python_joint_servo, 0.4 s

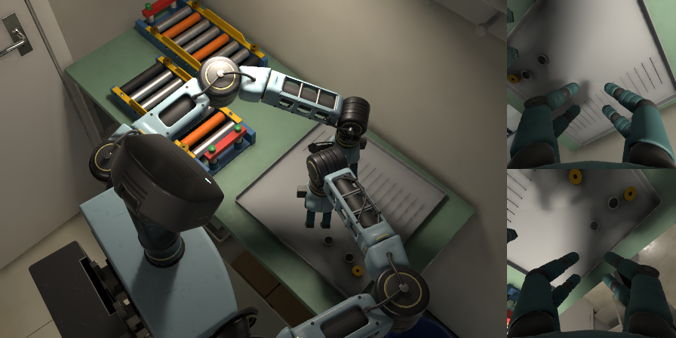R joints 91 16 -94 95 91 -86 -154, 431 7 153, 0 0 -100, -60 -80 0, 33, tips 19 -25 131, 19 25 131, -19 25 131, -19 -25 131. L joints 102 14 -113 67 -72 77 112, 561 73 153, 0 0 -100, 45 89 1, 34, tips 19 25 131, 19 -25 131, -19 -24 131, -19 25 131. Torso joints 725. Base. Camera -19 -362 1264, 31 43 -85, 82 -58 0
right.servo_j([1.591, 0.276, -1.647, 1.658, 1.581, -1.500, -2.687])
right.gripper.move(0.033)
right.move_thumb(0.019, -0.025, 0.131)
right.move_index(0.019, 0.025, 0.131)
right.move_middle(-0.019, 0.025, 0.131)
right.move_ring(-0.019, -0.025, 0.131)
left.servo_j([1.774, 0.251, -1.966, 1.177, -1.257, 1.336, 1.954])
left.gripper.move(0.034)
left.move_thumb(0.019, 0.025, 0.131)
left.move_index(0.019, -0.025, 0.131)
left.move_middle(-0.019, -0.024, 0.131)
left.move_ring(-0.019, 0.025, 0.131)
torso.move(0.725)
base.move(0.000, 0.000, 0.000)

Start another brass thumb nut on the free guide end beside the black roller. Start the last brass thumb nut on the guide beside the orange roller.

right.servo_j([1.592, 0.272, -1.647, 1.657, 1.581, -1.502, -2.684])
right.move_thumb(0.019, -0.024, 0.131)
right.move_index(0.019, 0.024, 0.131)
right.move_middle(-0.019, 0.024, 0.131)
left.servo_j([1.776, 0.257, -1.966, 1.185, -1.258, 1.334, 1.956])
left.move_middle(-0.019, -0.025, 0.131)
base.move(0.020, -0.084, -0.040)
